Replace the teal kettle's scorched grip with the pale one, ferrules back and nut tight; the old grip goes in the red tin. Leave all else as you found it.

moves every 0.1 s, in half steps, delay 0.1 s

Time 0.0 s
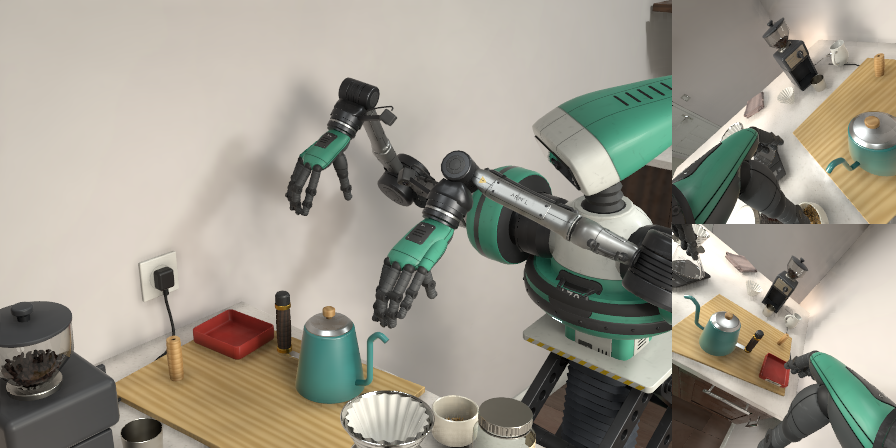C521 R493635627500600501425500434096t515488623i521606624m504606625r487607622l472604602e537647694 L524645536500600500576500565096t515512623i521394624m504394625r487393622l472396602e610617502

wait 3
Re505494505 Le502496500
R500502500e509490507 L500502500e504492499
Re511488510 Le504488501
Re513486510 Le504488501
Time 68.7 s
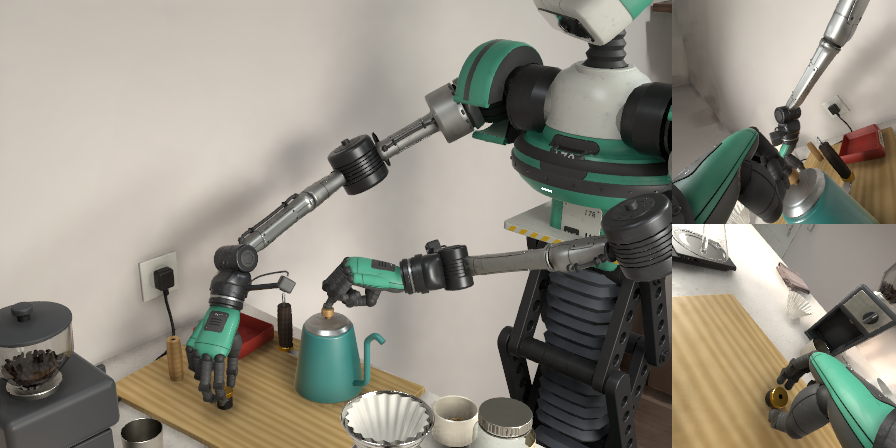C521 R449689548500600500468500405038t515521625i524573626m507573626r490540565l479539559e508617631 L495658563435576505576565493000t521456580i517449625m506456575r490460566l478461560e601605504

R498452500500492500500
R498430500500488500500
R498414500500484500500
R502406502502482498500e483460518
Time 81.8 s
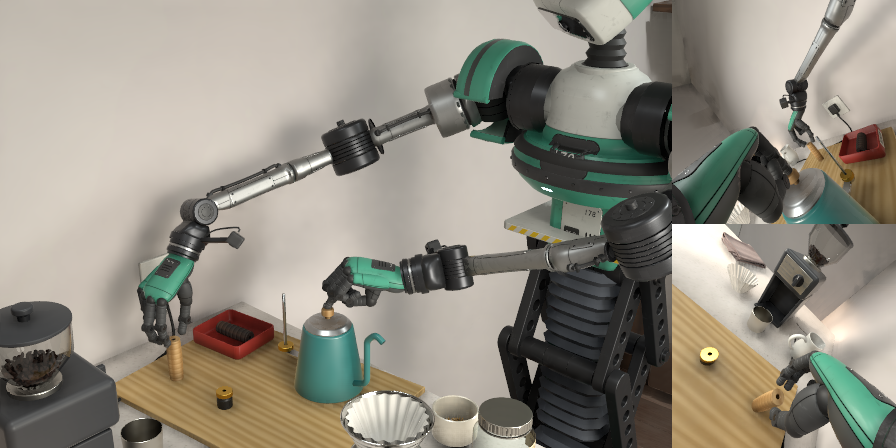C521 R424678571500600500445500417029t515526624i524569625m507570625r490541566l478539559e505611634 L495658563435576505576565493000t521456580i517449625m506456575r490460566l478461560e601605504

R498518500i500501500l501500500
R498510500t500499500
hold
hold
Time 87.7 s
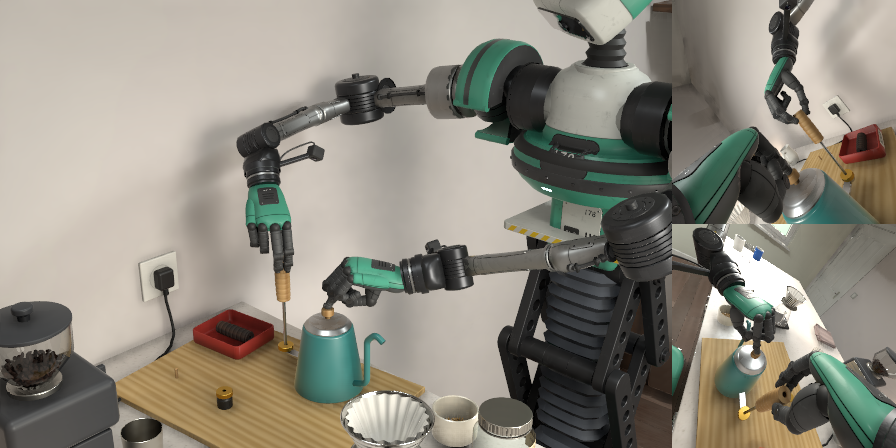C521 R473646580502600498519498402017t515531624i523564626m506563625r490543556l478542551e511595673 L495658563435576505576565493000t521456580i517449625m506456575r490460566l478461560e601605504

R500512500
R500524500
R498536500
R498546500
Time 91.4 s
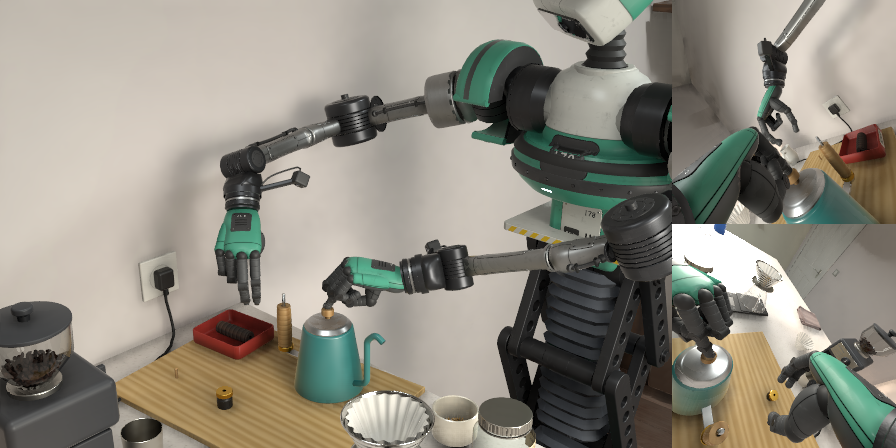C521 R460652563502600499497499400042t515518624i523575625m506575625r490540566l478539560e506603658 L495658563435576505576565493000t521456580i517449625m506456575r490460566l478461560e601605504

R448544429502522502500
R458568445502522502500
R473588465501522504500
R484598483499520504500e510528473
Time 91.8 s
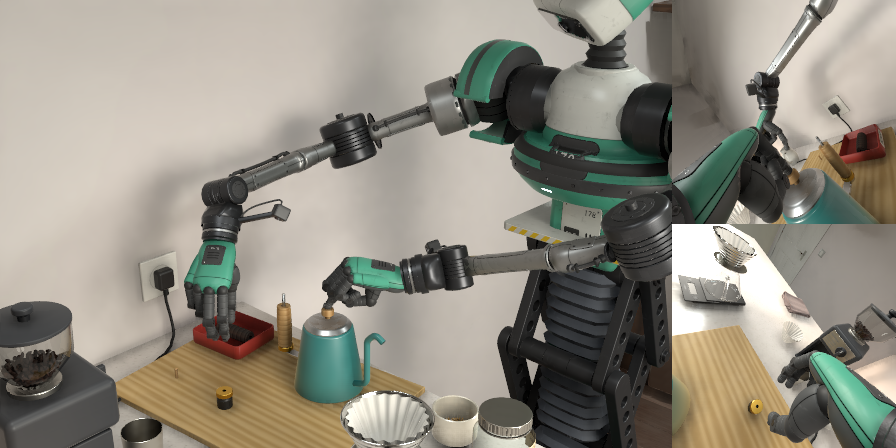C521 R450665549502600500479500402042t515518624i523575625m506575625r490540566l478539560e504610637 L495658563435576505576565493000t521456580i517449625m506456575r490460566l478461560e601605504

R493598495499516504500
R498588502500514502500
R500566502500510502500
R498542502500506502500
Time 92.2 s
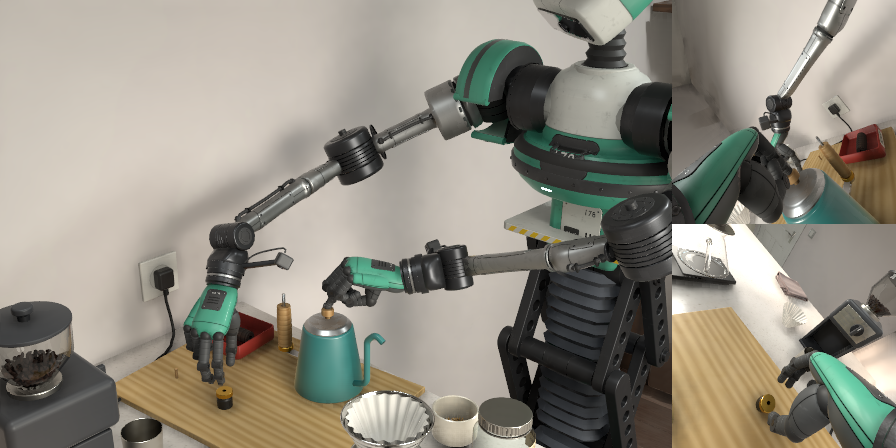C521 R449683548501600500469500405042t515518624i523575625m506575625r490540566l478539560e507615633 L495658563435576505576565493000t521456580i517449625m506456575r490460566l478461560e601605504

R498522500
R498508500500502500500
hold
hold
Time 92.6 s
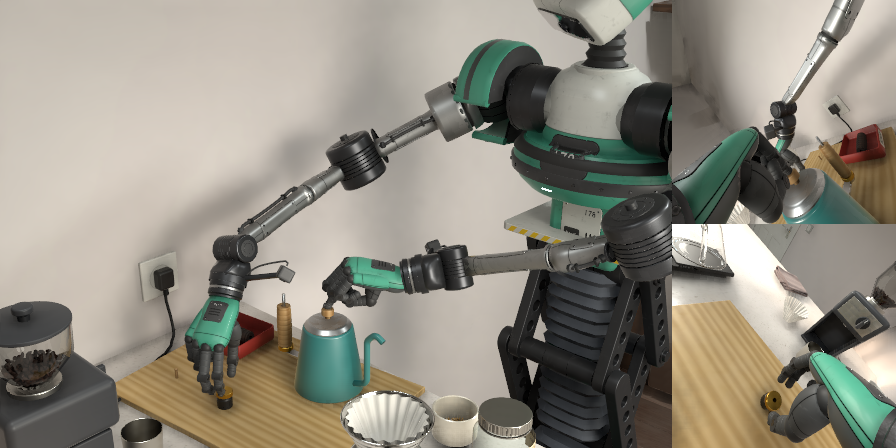C521 R449686548500600500468500405042t515518624i523575625m506575625r490540566l478539560e507616632 L495658563435576505576565493000t521456580i517449625m506456575r490460566l478461560e601605504

hold
R498510500t500505500i500496500m500495500
R498516502t500504500i500498500m500498500r500500499
R498520502t500501500r500501500
R498522500t500501500i500499500m500499500r500501500
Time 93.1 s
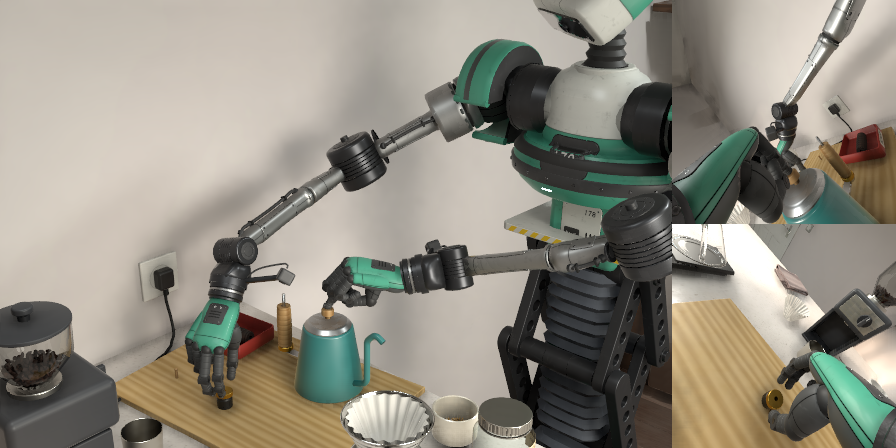C521 R449688548500600500468500405036t515522624i523572625m506573625r490540566l478539560e508617631 L495658563435576505576565493000t521456580i517449625m506456575r490460566l478461560e601605504

R498518500t500505499i500496499m500497499r500500499l501500499
R498512500t499500500i500499500m500499500r500499500l501500500
Rt500504500i500498500m500498500r500500499l500500499
Rt500499501i500501501m500500501r500500501l500500501
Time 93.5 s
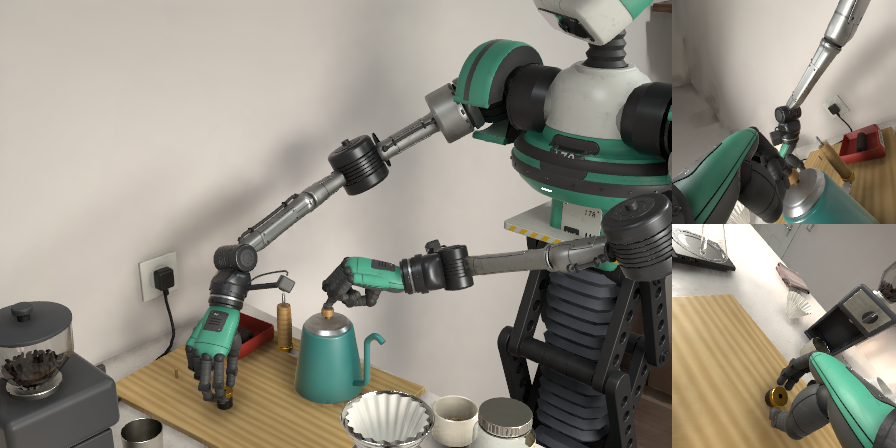C521 R449691548500600500468500405032t515523624i523570625m506571625r490540565l479539559e509618630 L495658563435576505576565493000t521456580i517449625m506456575r490460566l478461560e601605504

Rt500503500i500499500m500499500r500501500l500499500
Rt500501500i500498500m500498500r500500501l500500501
Rt500505500i500494500m500495500
hold
Rt500504500i500495500m500495500
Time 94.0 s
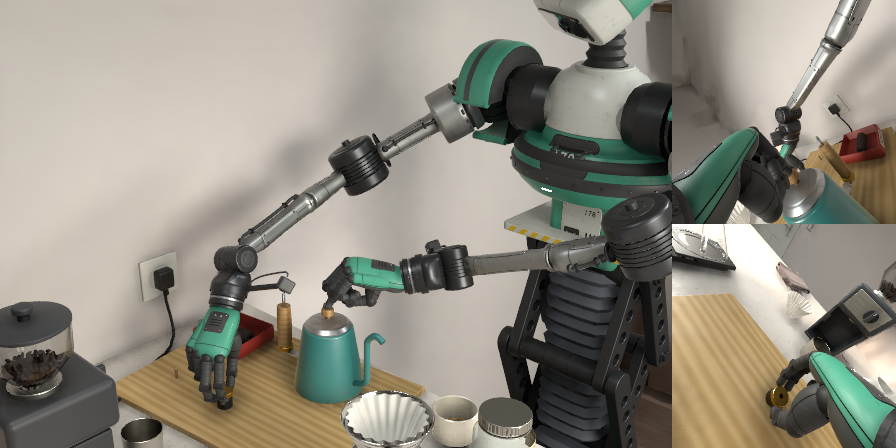C521 R449691548500600500468500405025t515527624i523567626m506567625r490540566l479539560e509618630 L495658563435576505576565493000t521456580i517449625m506456575r490460566l478461560e601605504

Rt500499500i500499500m500495500
Rm500495500
Rt500504499i500497499m500499499
Rt501510498i500495499m500499499r500500498l500500498
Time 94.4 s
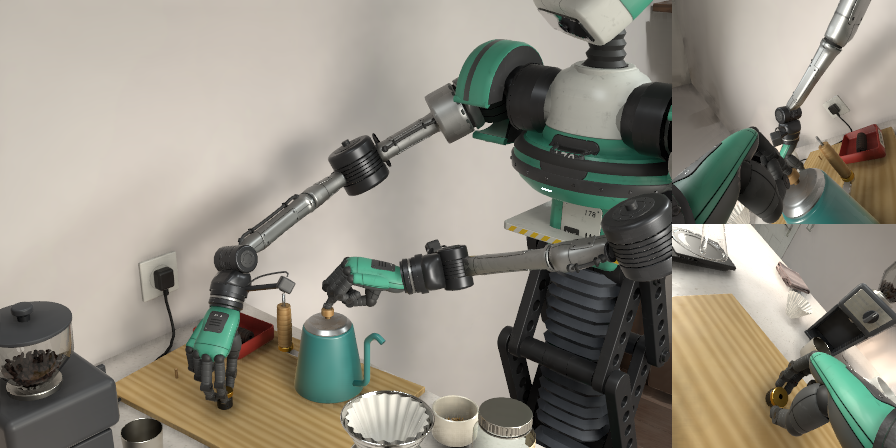C521 R449691548500600500468500405024t515526625i524565626m506563626r490540566l479539560e509618630 L495658563435576505576565493000t521456580i517449625m506456575r490460566l478461560e601605504

Rm500500499r500500497l501500497
Ri499495499m500498499
Rr500500497l501501497
Rt501508498i499494498m500497499r500500497
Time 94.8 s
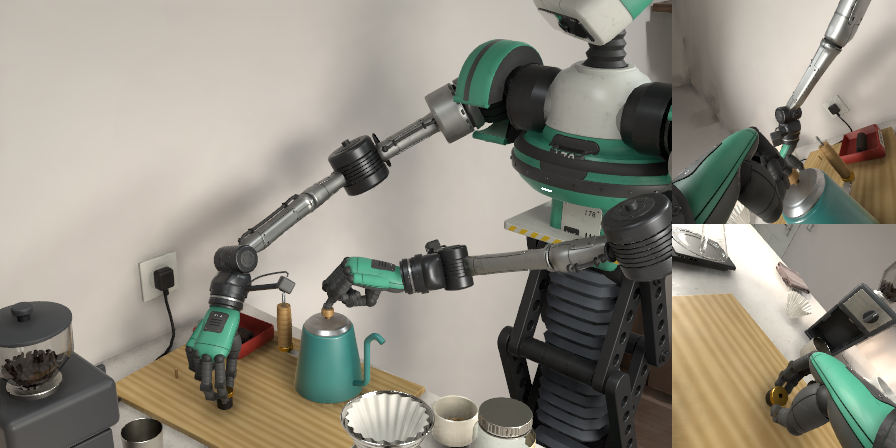C521 R449691548500600500468500405021t515528624i524565626m506564625r490540563l479539557e509618630 L495658563435576505576565493000t521456580i517449625m506456575r490460566l478461560e601605504

Rl500500498
Rt501509498r500500497l500500498
R498498500l500500498
R498486500500498500500r500501497l500501498
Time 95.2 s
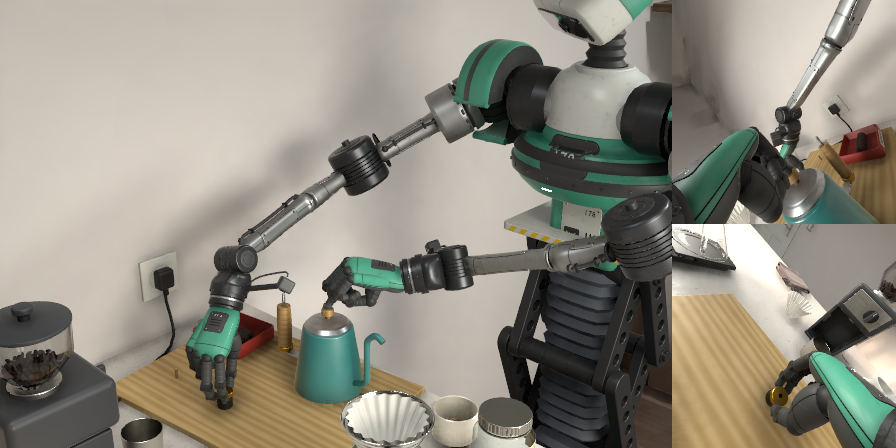C521 R449691548500600500468500405021t515528624i524565625m506564625r490540560l479540554e509618630 L495658563435576505576565493000t521456580i517449625m506456575r490460566l478461560e601605504

R498470500500496500500l500501498
R498446500500490500500t501510498r500501498l500501498
R498422500502486500500i499493499
R498404498500482500500t501511497i499493498r499501499l500501499
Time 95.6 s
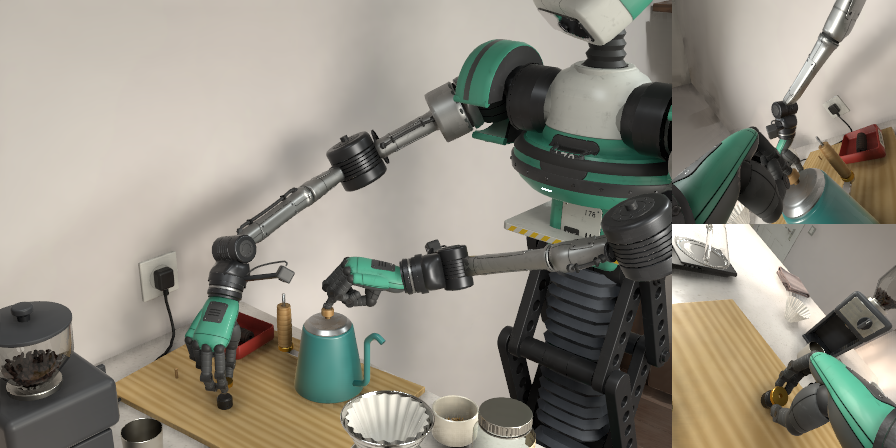C521 R449682548500600500473500404021t515529624i524565625m506564625r490541557l478541552e506614634 L495658563435576505576565493000t521456580i517449625m506456575r490460566l478461560e601605504

R498398500500480498500m500496499e484458514
R503396507500478498500r499501499
R513402520500476498500t502511497r500501499
R533430546500474498500m500496498
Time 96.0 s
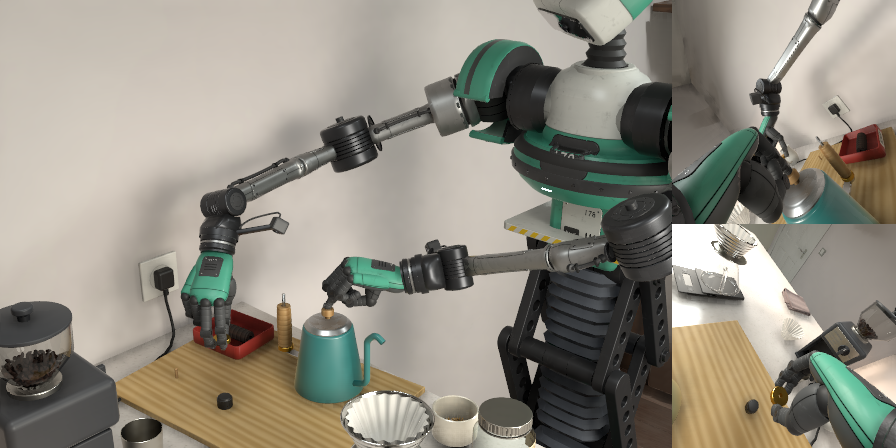C521 R449662549499600500486500401020t515529624i524565625m506564625r490542556l478542551e504608637 L495658563435576505576565493000t521456580i517449625m506456575r490460566l478461560e601605504

R550462568500474498500
R560486582500476498500
R564496587500478498500
R562502584500480498500e522470592
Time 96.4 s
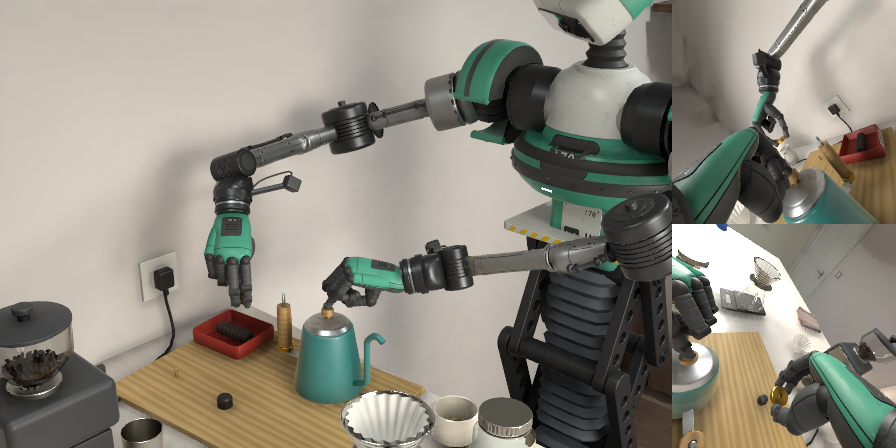C521 R461652564499600500506500400020t515529624i524565625m506563625r490543556l478542551e506603659 L495658563435576505576565493000t521456580i517449625m506456575r490460566l478461560e601605504

R555504575501482496500e524464581
R542512557501486496500
R527522537500490498500
R513528518
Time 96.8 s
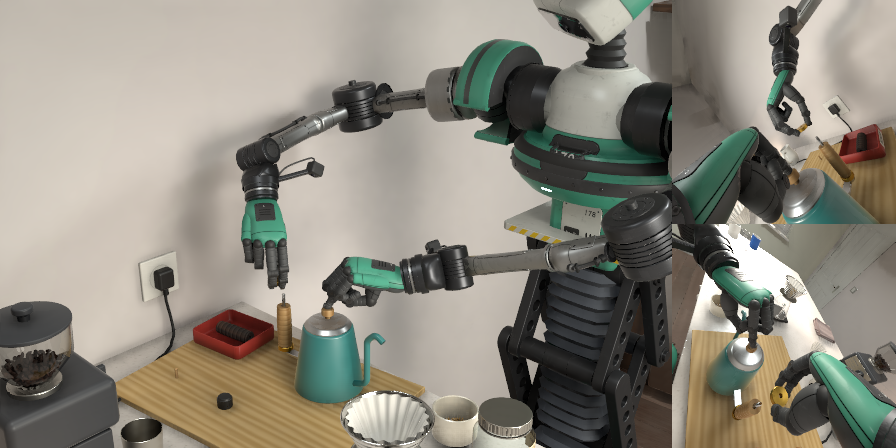C521 R472653579499600500518500402020t515529624i524565625m506563625r490543556l478542551e510597672 L495658563435576505576565493000t521456580i517449625m506456575r490460566l478461560e601605504

R503528507
R500518500
hold
hold
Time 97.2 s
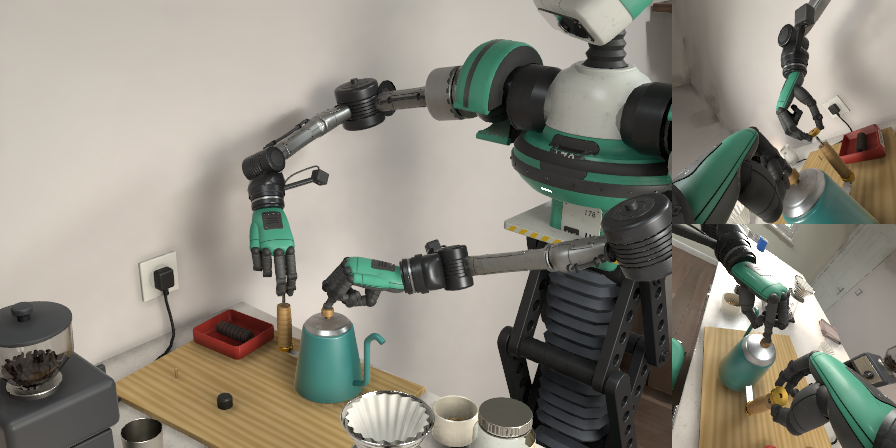C521 R473657580500600500519500402020t515529624i524565625m506563625r490543556l478542551e511598672 L495658563435576505576565493000t521456580i517449625m506456575r490460566l478461560e601605504

hold
hold
R496502499500500498500
R492506497501500494500
R492508497
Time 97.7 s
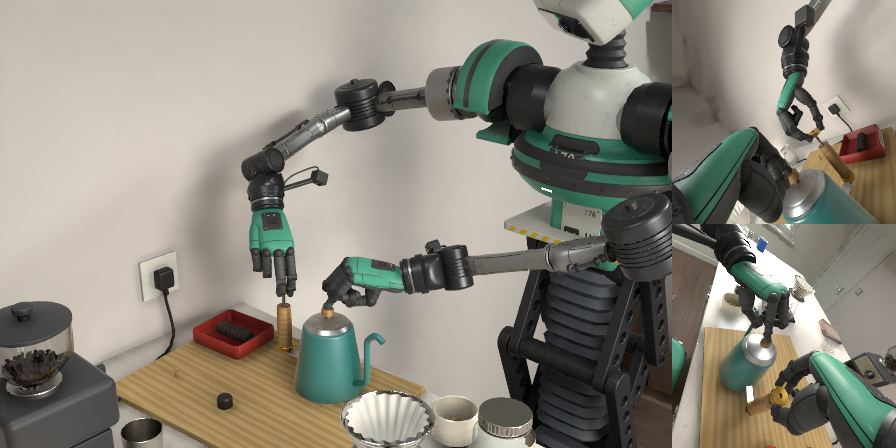C521 R473658580501600500519500402020t515529624i524565625m506563625r490543556l478542551e511598671 L495658563435576505576565493000t521456580i517449625m506456575r490460566l478461560e601605504

R494510497
R496512499
R498512500
R498512500t502511497i498492498m500497499
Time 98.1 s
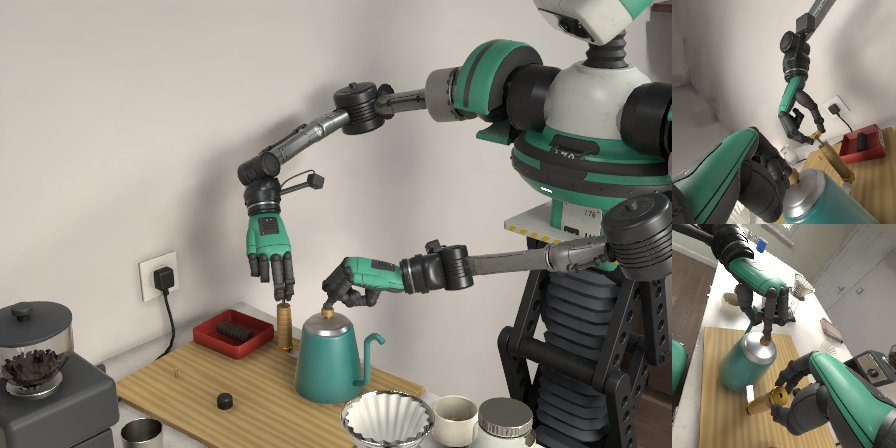C521 R472660580502600500519500402020t515529624i524565625m506563625r490543556l478542551e510600671 L495658563435576505576565493000t521456580i517449625m506456575r490460566l478461560e601605504

R498512500
R498510500
R498510500
R498512500
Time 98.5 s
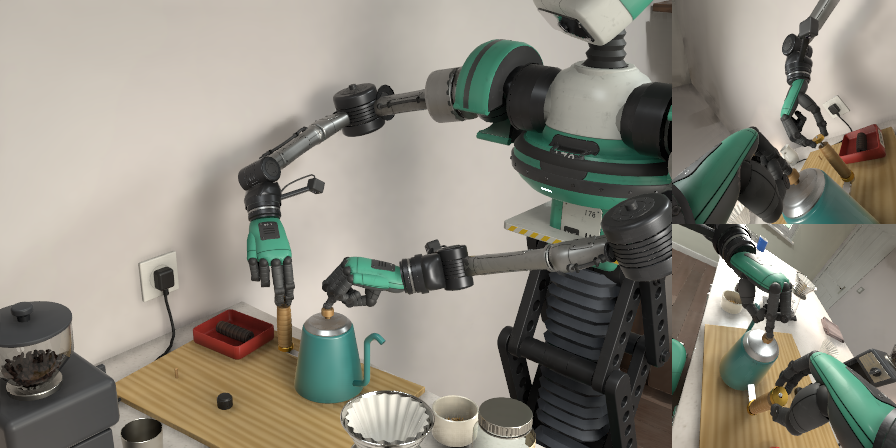C521 R472662580502600500519500402020t516529624i524565626m506563625r490543556l478542551e510600670 L495658563435576505576565493000t521456580i517449625m506456575r490460566l478461560e601605504

R498512500 Li501502499
R498512500
R498512500
R498508500 Li500502499
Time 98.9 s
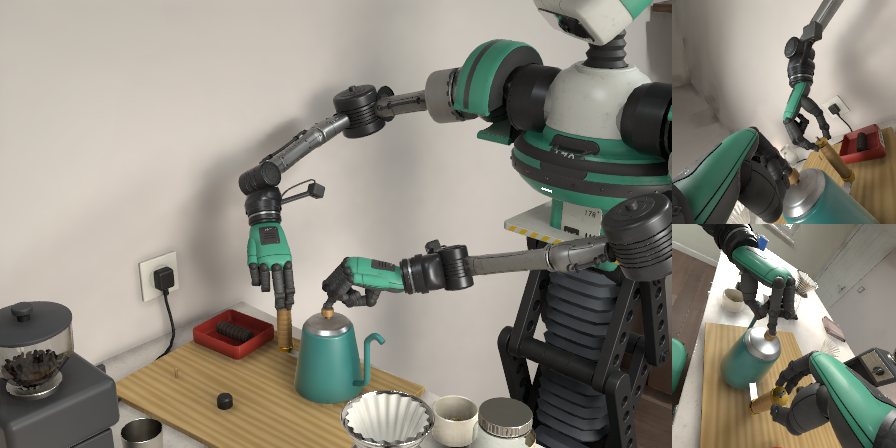C521 R472665580502600500519500402020t516529624i524565626m506563625r490543556l478542551e510601670 L495658562435576505576565493000t521456580i517449625m506456575r490460566l478461560e601605504

hold
Li500502499
Li500502499
Li500502499
Rt500505499i499496499m500499500 Li500502499
Rt500501500i500499500m500499500
Rt500499500i500501500m500501500
Rt500499500i500502500m500502500
Rt500498500i500502500m500503500
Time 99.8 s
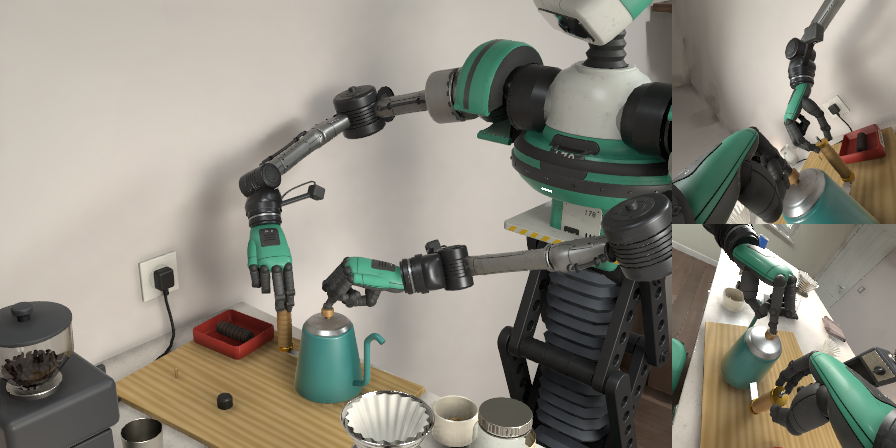C521 R472665580502600500519500402025t516527624i524568626m506566625r490543556l478542551e510601670 L495658563435576505576565493000t521456580i517449625m506456575r490460566l478461560e601605504

Rt500497500i500503500m500503500
R498502498t500495500i500505500m500506500r500500503l501498502
Rr500499504l500499503
Ri500502500r500498507l501498505
Rl500499504
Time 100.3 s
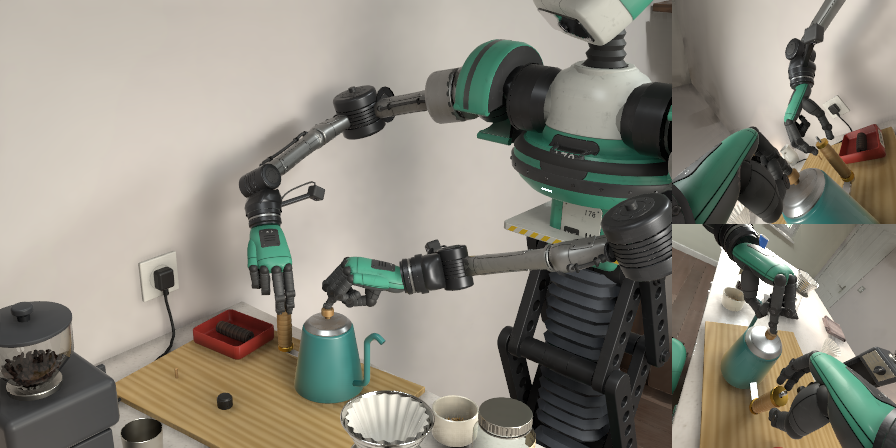C521 R472665580502600500519500402034t516522624i524572626m506571625r490541560l478541554e510601670 L495658563435576505576565493000t521456580i517449625m506456575r490460566l478461560e601605504

R498494500t499496500i500503500m500504500r500500504
R498482500500502498500r500500502l500500502
R495462495500508498500r500500502
R492444489500512500500l500500502
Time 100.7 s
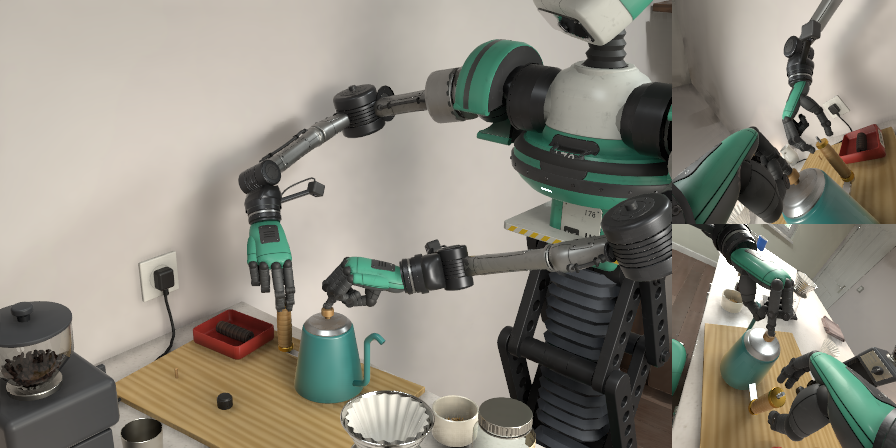C521 R472661580503600500517500401041t515519624i524575626m506575625r490541564l478540558e510600671 L495658563435576505576565493000t521456580i517449625m506456575r490460566l478461560e601605504

R478444472500514502500r500500502
R458464445500518500500
R443486424500518500500
R438498418502518500500l501499501
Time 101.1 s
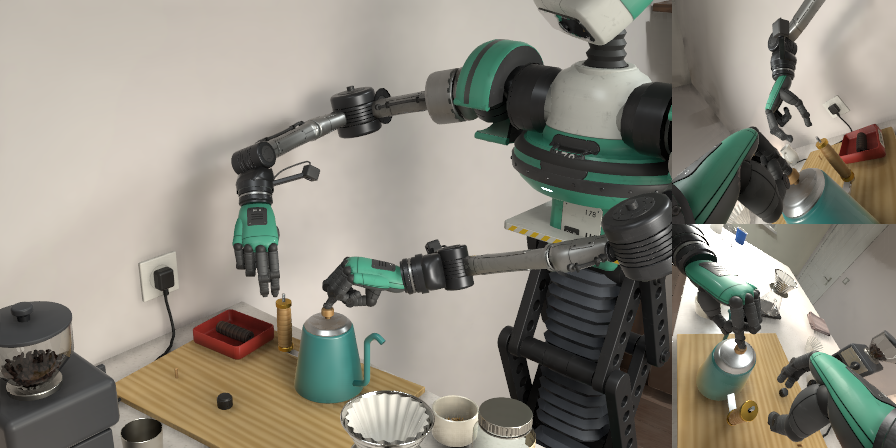C521 R464652570502600500504499400042t515519624i524575626m506575625r490541566l478540559e507602662 L495658563435576505576565493000t521456580i517449625m506456575r490460566l478461560e601605504

R440510418502518502500e480516410
R441524420499520504500
R448544431499522504500
R460568447500524502500
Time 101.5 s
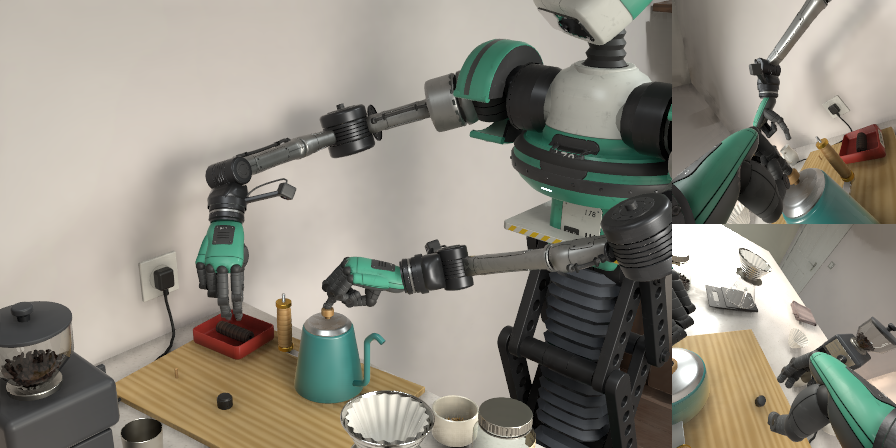C521 R452657553502600500490500401042t515519624i524575626m506575625r490541566l479539560e504606642 L495658563435576505576565493000t521456580i517449625m506456575r490460566l478461560e601605504

R471586465499522504500
R485598481501520504500
R493598493502518502500
R498590500500516502500
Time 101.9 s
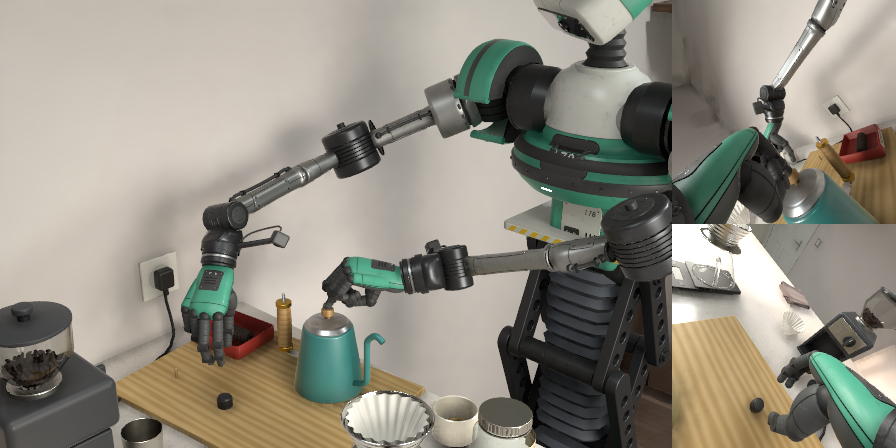C521 R449676548502600501475501403042t515519624i524575626m506575625r490541566l479539560e506613633 L495658563435576505576565493000t521456580i517449625m506456575r490460566l478461560e601605504

R500574502500512502500
R498552502500508502500
R498530500500504502500
R498512500500502502500
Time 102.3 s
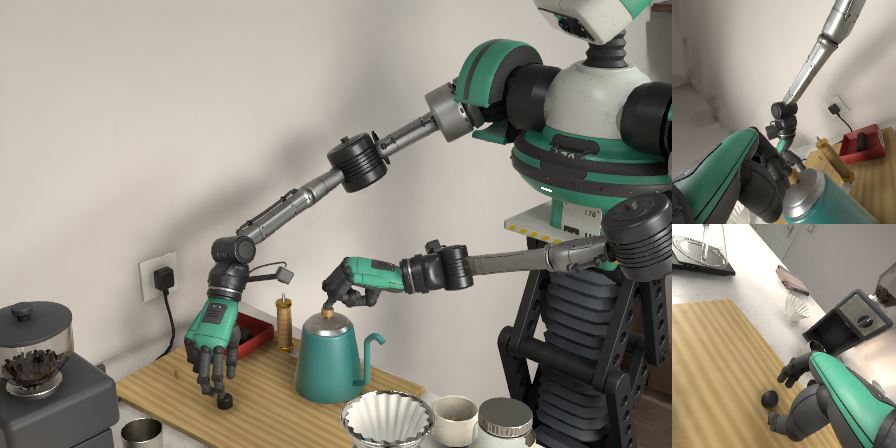C521 R449688548501600500468500405042t515519624i524575626m506575625r490541566l479539560e508617631 L495658563435576505576565493000t521456580i517449625m506456575r490460566l478461560e601605504

hold
hold
hold
hold
R498510500t500505500i500495500m500495500
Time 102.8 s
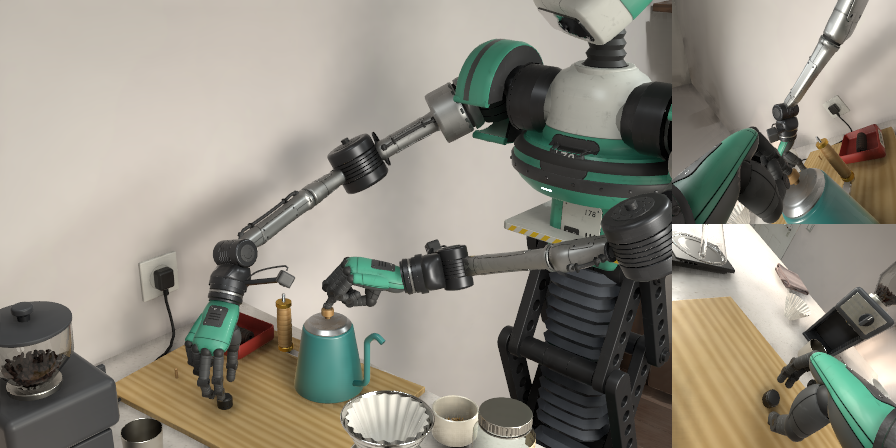C521 R449688548500600500468500405042t515519624i524575626m506575625r490541566l479539560e508617631 L495658563435576505576565493000t521456580i517449625m506456575r490460566l478461560e601605504

R498520498
R498526498t500501500i500498499m500498500
R498526498t501505499i500496499m500498499r500500499l500500499
R498520498t500501500i500499500m500499500l500501500
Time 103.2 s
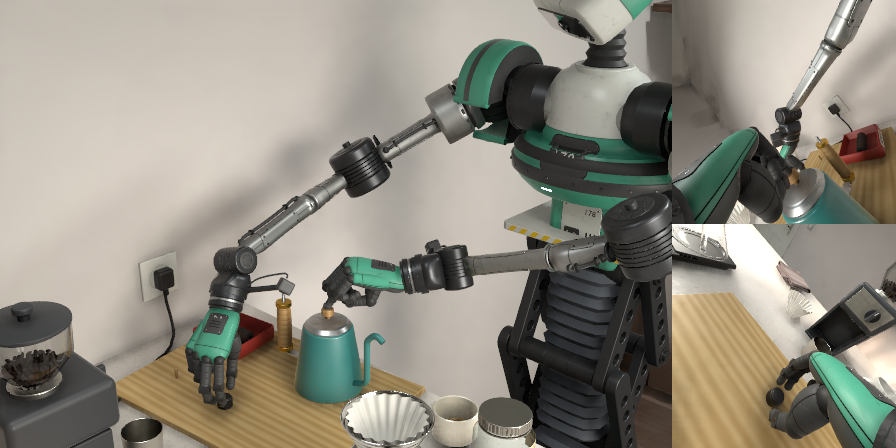C521 R448693548500600500468500405034t515522624i524571625m506571625r490541566l479539560e509619628 L495658563435576505576565493000t521456580i517449625m506456575r490460566l478461560e601605504

R498512498t500503500i500498500
Rt500506499i499497500m500497500r500500498l500500498
Rt500499500i500501500m500499500r500500501l500499500
Rt500501500i500498500m500498500r500500501
